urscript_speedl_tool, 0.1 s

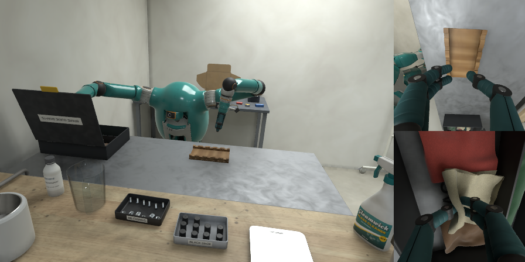R -597 574 1278, 3 98 17, 16 -17 97, 0, tips 0 -8 144, 12 8 145, -12 9 145. L 130 458 1264, -17 98 3, -16 0 -99, 26, tips 0 22 145, 12 -21 147, -12 -21 146. Base. Camera 621, 1 36 93, 100 -3 0

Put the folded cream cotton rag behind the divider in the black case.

speedl(in_tool([0.001, -0.032, 0.026, 0.00, 0.00, 0.00]), a=5) # right
rq_move(255) # right
set_thumb([0.000, 0.000, 0.000]) # right
set_index([0.000, 0.000, 0.000]) # right
set_middle([0.000, 0.000, 0.000]) # right
speedl(in_tool([0.000, 0.000, 0.000, 0.00, 0.00, 0.00]), a=5) # left
rq_move(201) # left
set_thumb([0.000, 0.000, 0.000]) # left
set_index([0.000, 0.000, 0.000]) # left
set_middle([0.000, 0.000, 0.000]) # left
set_base([0.000, 0.000, 0.00])
